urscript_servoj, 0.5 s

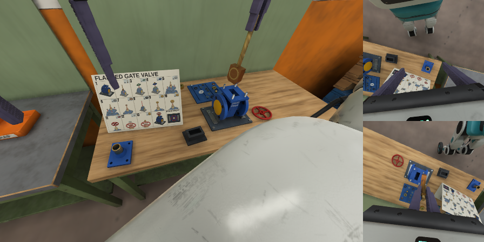R joints -10 134 10 62 132 -106 -4, 382 -541 1239, 0 1 -100, 16 99 1, 15. L joints 138 9 -100 80 137 -97 70, 374 -4 1212, 0 0 -100, 0 100 0, 128. Torso joints 367. Base. Head -38 49. Camera 133 -49 1333, 52 -40 -75, -61 -79 0
servoj([-0.1710, 2.3417, 0.1732, 1.0908, 2.2953, -1.8482, -0.0698]) # right
rq_move(224) # right
servoj([2.4100, 0.1593, -1.7407, 1.4019, 2.3882, -1.6981, 1.2233]) # left
rq_move(0) # left
set_torso([0.367])
set_base([0.000, 0.000, 0.0000])
set_head([-0.6609, 0.8500])

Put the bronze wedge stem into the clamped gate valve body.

servoj([-0.2156, 2.2885, 0.1155, 1.0057, 2.2579, -1.8054, 0.0556]) # right
rq_move(255) # right
servoj([2.4119, 0.1674, -1.7399, 1.4122, 2.3885, -1.6955, 1.2253]) # left
